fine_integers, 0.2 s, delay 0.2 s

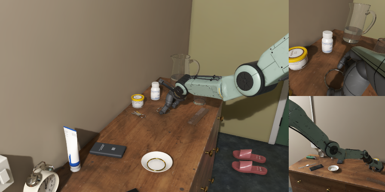R 677 -445 15, 46 4 -89, 7 -100 -1, 43, tips 20 14 144, 20 99 145, 8 52 89, -13 48 79. Camera 309 627 612, 37 -83 -42, -91 -41 0
67650,-44525,1458,-30293,-1049,-7333,4281,2005,1372,14385,1970,9910,14477,776,5216,8917,-1331,4845,7944

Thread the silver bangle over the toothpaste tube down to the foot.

67757,-44468,595,-30360,-1033,-7266,3481,2085,1873,13481,2072,9296,13577,777,5216,8927,-1333,4844,7954
